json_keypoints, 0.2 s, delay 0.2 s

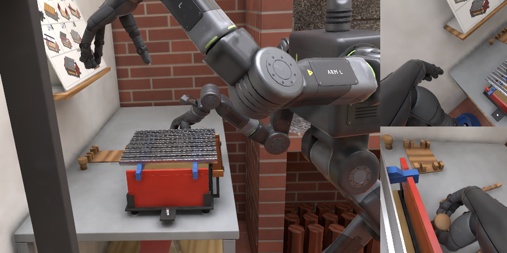R 411 -316 886, 25 19 -95, 57 -82 -2, 26, tips 14 25 124, 24 64 125, 6 67 125, -10 43 56, -22 42 50. L 561 155 1269, -11 -16 -98, -90 43 3, 96, tips 15 12 123, 21 -106 124, 4 -106 125, -13 -107 122, -28 -104 102. Base. Camera 520 922 1364, -12 -94 -31, -99 14 -5
{"right": {"points": [381.4, -338.8, 1000.3, 398.0, -296.8, 886.7, 424.0, -334.6, 885.8], "thumb": [14.3, 24.8, 123.9], "index": [24.4, 64.4, 125.1], "middle": [6.0, 66.9, 125.2], "ring": [-10.5, 43.4, 55.8], "little": [-22.4, 41.9, 50.3]}, "left": {"points": [573.9, 174.2, 1386.4, 508.1, 179.5, 1270.5, 613.0, 130.1, 1266.8], "thumb": [15.1, 12.0, 123.1], "index": [21.1, -105.6, 124.2], "middle": [4.0, -106.2, 125.3], "ring": [-12.5, -106.9, 121.5], "little": [-28.1, -104.4, 102.2]}, "base": [0.0, 0.0, 0.000]}

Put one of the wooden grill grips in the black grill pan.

{"right": {"points": [381.1, -337.7, 1000.1, 395.4, -292.6, 886.8, 425.0, -335.4, 885.5], "thumb": [14.3, 20.8, 123.9], "index": [24.7, 67.6, 125.5], "middle": [5.9, 70.0, 125.6], "ring": [-9.8, 43.0, 55.7], "little": [-22.0, 41.9, 50.2]}, "left": {"points": [573.5, 174.7, 1386.4, 507.8, 179.9, 1270.6, 612.7, 130.5, 1266.9], "thumb": [15.0, 12.0, 123.1]}, "base": [0.0, 0.1, 0.000]}
